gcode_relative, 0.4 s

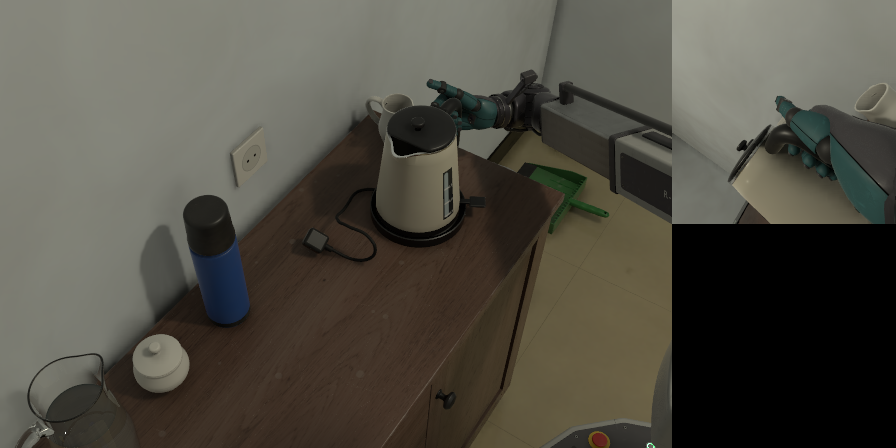R 648 -161 976, -11 98 17, 99 10 9, 0, tips 64 95 79, 21 39 77, 5 31 67, -11 29 63, -27 33 63. Camera 137 808 1959, 41 -52 -75, -81 -58 -4

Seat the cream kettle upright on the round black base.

G91 G1 X-0.4 Y0.3 Z-2.7
M100 (little) 0.3 -0.9 -1.3
